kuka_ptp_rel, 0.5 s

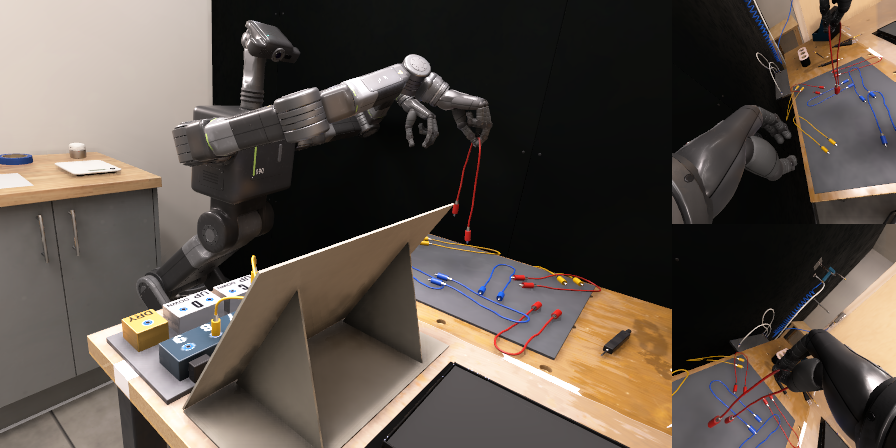R joints 111 5 -78 67 54 -67 51, 647 80 1204, 41 11 -91, 87 25 42, 0, tips 16 42 125, 24 47 125, 7 47 125, -10 43 56, -22 42 51. L joints 112 72 -70 116 87 -85 48, 441 292 1156, 9 -17 -98, -100 0 -9, 27, tips 15 -26 124, 23 -68 125, 6 -68 126, -10 -40 66, -21 -39 59. Torso joints 257. Base. Camera 808 -956 1292, -43 85 -32, 88 47 8

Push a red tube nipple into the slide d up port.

R: PTP_REL {A1 -3.73, A2 0.72, A3 -1.40, A4 2.95, A5 -3.68, A6 1.54, A7 3.03}
L: GRIP(27.5)
